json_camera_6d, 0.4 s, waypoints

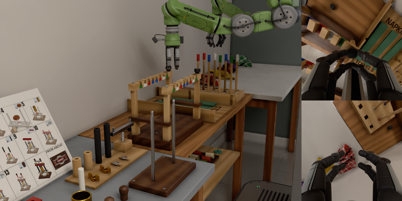R 406 -348 2250, -1 97 24, -89 10 -44, 33, tips 18 -25 146, 18 25 147, -18 24 146, -18 -25 147. L 98 -153 1626, 2 97 24, -2 -24 97, 20, tips 20 18 146, 18 -18 146, -18 -5 145, -18 4 145. Base. Camera 1301, -2 -96 -26
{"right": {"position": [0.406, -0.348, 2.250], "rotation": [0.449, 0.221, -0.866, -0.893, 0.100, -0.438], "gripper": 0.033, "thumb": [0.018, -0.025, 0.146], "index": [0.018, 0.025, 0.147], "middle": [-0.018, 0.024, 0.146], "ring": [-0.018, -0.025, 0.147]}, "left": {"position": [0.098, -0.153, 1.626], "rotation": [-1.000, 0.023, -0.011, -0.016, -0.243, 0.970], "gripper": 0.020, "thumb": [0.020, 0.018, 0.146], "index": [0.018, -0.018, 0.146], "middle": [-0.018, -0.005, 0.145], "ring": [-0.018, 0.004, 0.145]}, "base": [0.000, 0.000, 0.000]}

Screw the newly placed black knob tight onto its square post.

{"right": {"position": [0.406, -0.348, 2.250], "rotation": [0.449, 0.221, -0.866, -0.893, 0.100, -0.438], "gripper": 0.033, "thumb": [0.018, -0.025, 0.146], "index": [0.018, 0.025, 0.147], "middle": [-0.018, 0.023, 0.147], "ring": [-0.018, -0.024, 0.147]}, "left": {"position": [0.097, -0.152, 1.622], "rotation": [-0.966, -0.046, 0.255, 0.258, -0.237, 0.937], "gripper": 0.005, "thumb": [0.019, -0.011, 0.130], "index": [0.019, 0.023, 0.121], "middle": [-0.018, 0.032, 0.117], "ring": [-0.018, -0.032, 0.117]}, "base": [0.000, 0.000, 0.000]}
